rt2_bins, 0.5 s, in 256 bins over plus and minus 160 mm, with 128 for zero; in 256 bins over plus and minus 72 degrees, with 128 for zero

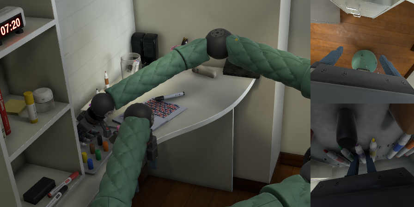R 1037 -43 773, 64 4 -77, -7 100 0, 21. L 614 188 865, 0 0 -100, 0 -100 0, 110. Base. Camera 8 1191 1768, 42 -77 -49, -89 -45 -7

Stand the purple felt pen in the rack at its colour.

0 129 128 126 128 128 128 255 128 128 128 128 128 128 0 128 128 128
